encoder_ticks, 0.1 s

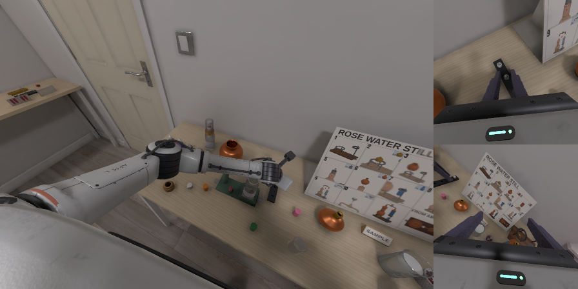R joints -26 34 76 132 -100 88 -43, 336 -514 1056, 83 1 -55, 28 -87 41, 128. L joints 61 3 -93 72 30 -53 -121, 569 -115 772, 55 -30 -78, -47 -88 0, 29. Torso joints 370. Base. Head 20 46. Camera 146 27 1340, 66 23 -72, 33 -94 0
1756,2432,2915,3550,905,3044,1558,128,2746,2078,995,2864,2394,1446,669,29,370,0,0,2048,2270,2568

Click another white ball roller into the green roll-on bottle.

1757,2432,2915,3550,905,3044,1558,128,2746,2080,995,2866,2394,1446,669,0,370,0,0,2048,2270,2568
